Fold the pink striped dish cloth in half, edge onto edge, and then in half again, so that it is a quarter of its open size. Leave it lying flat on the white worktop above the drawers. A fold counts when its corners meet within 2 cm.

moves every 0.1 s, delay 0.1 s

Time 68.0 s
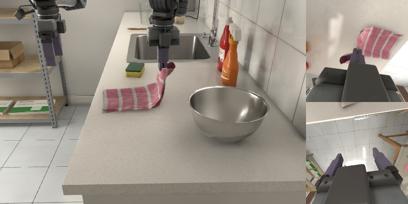C527 R417576471500600500509500400094e415538558 L502582470500600500401500484003e513538556

L456499491500501498500e496495481
L458507491501501494500
L461513492502500492500
L464517492502500491500
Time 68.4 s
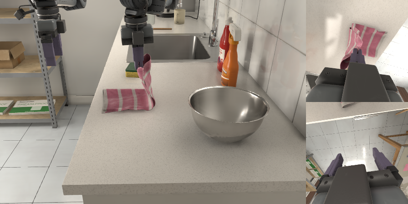C527 R417576471500600500509500400094e415538558 L483581466505600501401505485003e511535547

L468520493501500492500
L471521494501500493500
L474522495501500494500
L478523495501500496500
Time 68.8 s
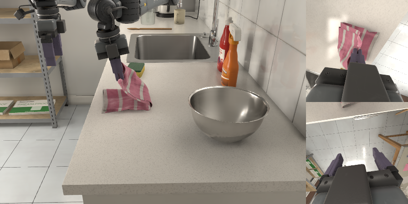C527 R418576471500600500509500400094e415538558 L469590463518598504403519485003e509529533

L482524497501500497500
L485523498500500498500
L488520498500500498500
L491517498
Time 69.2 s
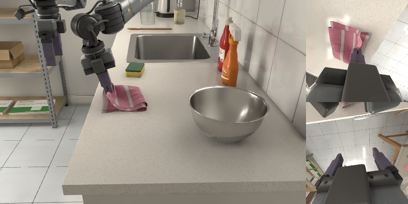C527 R417576471500600500509500400094e415538558 L460600461524597505404525485003e502522524

L494512498
hold
hold
hold
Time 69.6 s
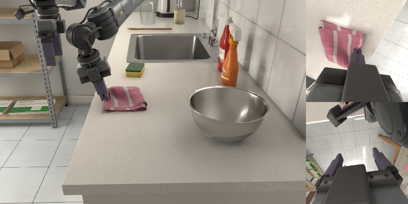C527 R417576471500600500509500400094e415538558 L458605460525597506404526485003e497517520

hold
L499501501501502500500
L499501502501503500500
L499501502501503500500
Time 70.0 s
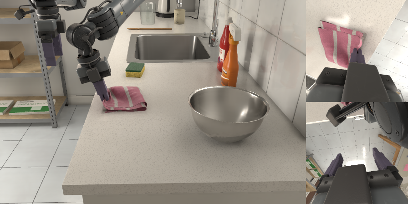C527 R417576471500600500509500400094e415538558 L457606460525597506404525487003e497517520

L500501502501503500511e500498498
L499500501e500498497
Le500499499
hold
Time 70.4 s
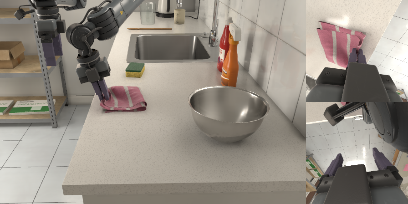C527 R417576471500600500509500400094e415538558 L457606461525597506404525491014e497517520

L500500501500500500505
L499498500499500502500
L498495500499500505509
L498491500499500508500
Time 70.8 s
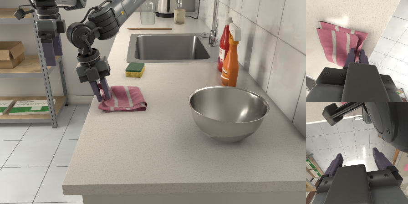C527 R417576471500600500509500400094e415538558 L457605461523597505403523491025e498518520

L498490499498500510506
L501491500497500511500
L505492501497500511500
L507495501498500509500
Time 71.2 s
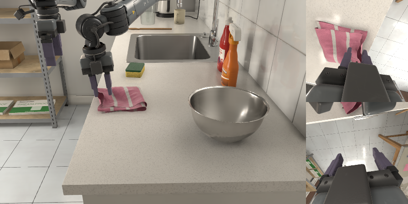C527 R417576471500600500509500400094e415538558 L457601461508600502401508490034e505525527

L506497501499500506500
hold
L501500500500500501503
hold
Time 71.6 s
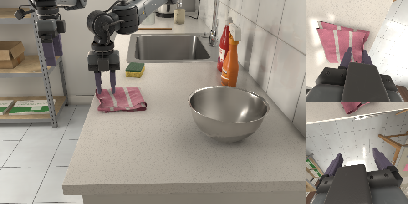C527 R418576471500600500509500400094e415538558 L459600461500600500401500490034e508529532

L500500500
hold
hold
hold
R494500500 L492500503500500500491
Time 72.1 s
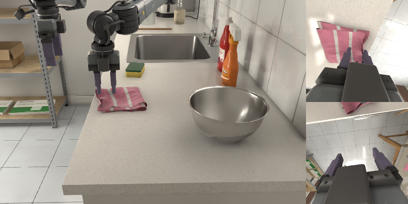C527 R417576471500600500509500400094e415538558 L459600461500600500401500490037e508529533

R488500500 L486500506
R490500500 L489500505e497497497
Le500496493
R500500499 L500500500500500500483
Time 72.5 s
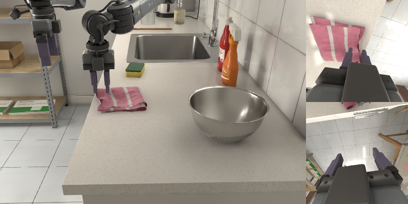C527 R414576471500600500509500400094e415538558 L454600463500600500401500490028e507528532

R492500500 L490500506
R483500500 L479500513
R487500500 L483500510e494497497
R496499500 Le499495491
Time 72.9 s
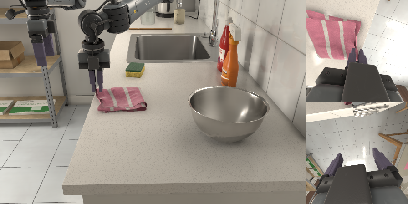C527 R410576471500600500509500400094e414538558 L449600467500600500400500490012e506528532

R500500499 L501500499500500500495
R495501500 L493501507
R489500500 L483504516500500500495e494500502
R491499500 L482509519e495499500
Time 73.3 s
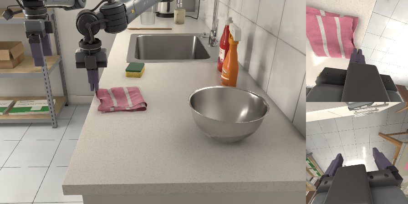C527 R408576471500600500509500400094e414538557 L447600469500600500400500490000e505527530

R497500500 L488514516
L497516511
L503516506
L508510503
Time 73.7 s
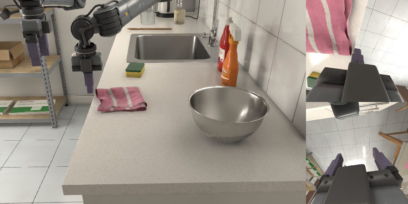C527 R406576471500600500509500400094e414538557 L443606475500600500400500490000e504527531

L510503502
R500500500 L510500502
L509500502
L502496500
